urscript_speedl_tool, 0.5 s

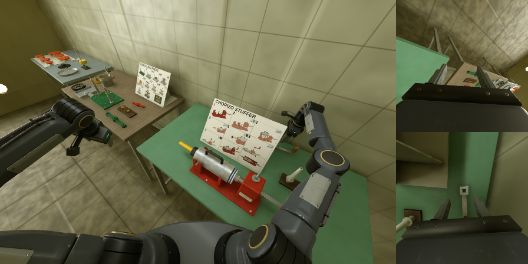R 513 624 556, -17 98 8, 46 1 89, 56. L -407 439 371, -30 90 32, -93 -35 9, 72. Base. Head -2 46. Camera 731, 0 72 69, 100 0 0

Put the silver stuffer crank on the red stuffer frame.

speedl(in_tool([0.004, 0.008, 0.013, -0.01, -0.01, 0.02]), a=5) # right
rq_move(125) # right
speedl(in_tool([0.001, 0.000, -0.001, 0.00, 0.00, 0.00]), a=5) # left
rq_move(88) # left
set_base([0.000, 0.000, 0.000])
set_head([0.00, 0.00])
